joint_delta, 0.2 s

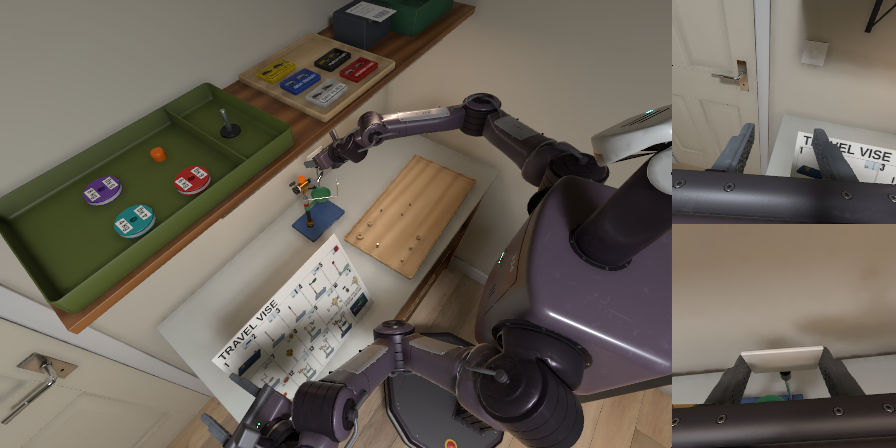R joints 81 44 -86 81 -44 -40 -60, 739 -255 250, 77 -15 -62, -19 -98 -1, 69. L joints 37 -12 45 131 60 -108 77, 482 439 377, 94 -1 -35, -1 -100 -1, 60. Torso joints 835. Base. Camera 254 392 988, 32 -49 -81, -87 -49 -5

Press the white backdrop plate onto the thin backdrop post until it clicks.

R503501492503502501505490 L500500500500500500501500 B500500500
